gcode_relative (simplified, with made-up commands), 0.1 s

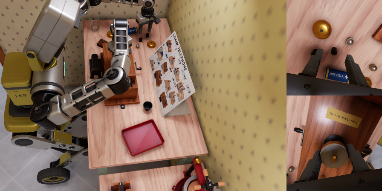R 365 119 901, 0 0 -100, -86 -52 0, 52. L 540 372 842, 0 0 -100, -95 -30 0, 47. Base. Camera 253 -725 1844, 17 54 -83, 98 -16 10

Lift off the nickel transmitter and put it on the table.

T1 G91 G1 X0.0 Y0.0 Z11.0 A0.0 B0.0 C0.0 S42.2
